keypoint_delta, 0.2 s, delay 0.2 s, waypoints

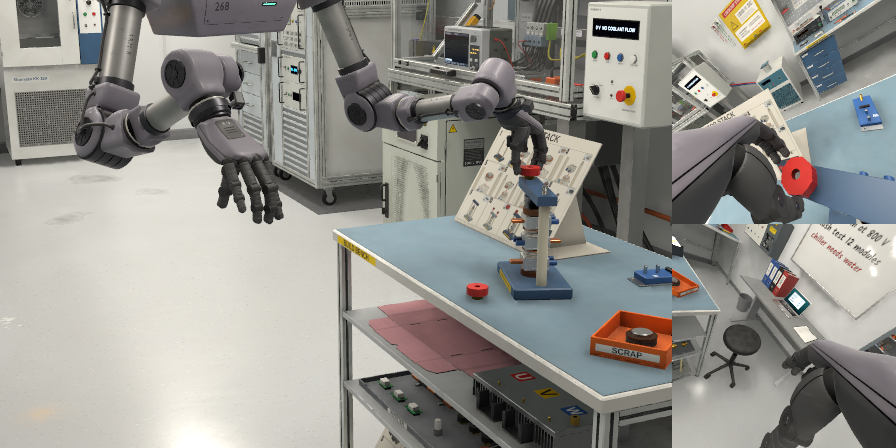R -139 344 1436, 0 100 0, 71 0 -71, 96, tips 15 -12 123, 26 105 124, 5 106 125, -16 106 122, -40 102 103. L 408 417 2080, 0 100 0, -72 0 -69, 51, tips 15 -14 124, 24 -80 125, 5 -80 125, -11 -40 66, -27 -38 59. Base. Camera 657, 0 25 97, 100 1 0

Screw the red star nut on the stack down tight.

R500500500501500499501500499 L505499484504500503497500497t500499500i500502500m500501500r500500500l500500500 B500500500
